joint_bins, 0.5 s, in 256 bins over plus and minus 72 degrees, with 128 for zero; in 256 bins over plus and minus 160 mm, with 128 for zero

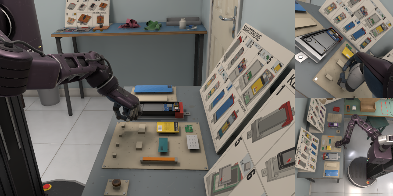R joints 82 52 -105 127 37 -70 85, 451 -132 834, -3 0 -100, 100 5 -3, 2, tips 15 28 91, 15 47 92, 6 38 53, -8 35 47, -19 35 43. Torso joints 613. Base. Camera 610 -838 1234, -13 90 -41, 99 12 -4

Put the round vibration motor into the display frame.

139 101 117 120 133 123 148 0 128 128 128 128 128 128 128 128 128 128 129 128 128 128 128 128 128 128 128
